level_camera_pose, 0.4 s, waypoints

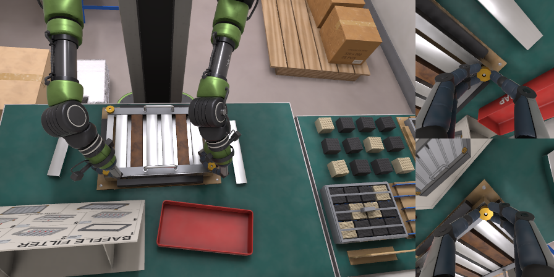R -179 823 295, -1 100 1, -85 -1 53, 14, tips 0 -16 144, 12 14 146, -12 16 146. L 128 824 325, -1 100 1, 64 1 -77, 13, tips 0 17 144, 12 -15 146, -12 -13 146. Base. Camera 877, 12 88 45, 99 -14 0
R455706324499600501415499553014t500500500i500500500m500500500 L532706331499600501564501423013t500500500i500500500m500500500 B500500500

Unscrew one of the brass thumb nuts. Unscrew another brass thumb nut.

R455706324500600500410500456000t500523489i500482492m500482492 L532706332500600500599500515000t500474487i500518492m500517492
